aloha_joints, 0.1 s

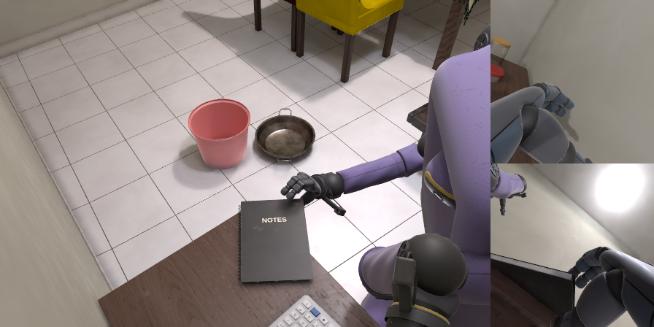R joints 15 6 -21 75 -21 56 36, 511 -49 804, 66 75 -1, 1 0 100, 50, tips 17 9 106, 26 75 107, 7 75 107. L joints 54 -17 21 144 -70 -78 73, 403 483 1139, 79 58 -22, 60 -80 6, 83, tips 17 11 104, 26 -92 107, 7 -92 107. Torso joints 257. Camera 464 568 1608, 16 -66 -73, -98 -16 -6
[0.942, -0.301, 0.360, 2.505, -1.214, -1.369, 1.274, 1.00, 0.017, 0.011, 0.104, 0.026, -0.092, 0.107, 0.007, -0.092, 0.107, 0.266, 0.103, -0.365, 1.304, -0.360, 0.982, 0.621, 0.60, 0.017, 0.009, 0.106, 0.026, 0.075, 0.107, 0.007, 0.075, 0.107, 0.257]

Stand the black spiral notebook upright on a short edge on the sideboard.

[0.944, -0.301, 0.360, 2.506, -1.215, -1.370, 1.272, 1.00, 0.017, 0.011, 0.104, 0.026, -0.092, 0.107, 0.007, -0.092, 0.107, 0.297, 0.064, -0.381, 1.262, -0.366, 0.969, 0.595, 0.39, 0.017, 0.017, 0.106, 0.026, 0.063, 0.107, 0.007, 0.063, 0.107, 0.256]
